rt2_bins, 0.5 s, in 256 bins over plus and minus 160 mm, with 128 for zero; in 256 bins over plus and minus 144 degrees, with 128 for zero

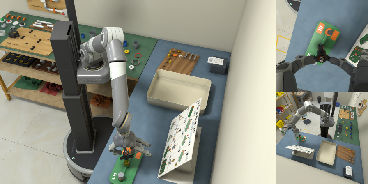R 276 -562 139, 4 0 -100, 100 6 4, 44, tips 0 -35 158, 30 123 159, 0 33 161, -30 124 157. Base. Camera 337 -1371 1413, 0 70 -71, 100 -1 0

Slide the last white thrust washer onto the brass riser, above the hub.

0 157 199 162 128 128 133 203 128 134 128 128 129 127 128 123 127 128 128 128 128 128 128
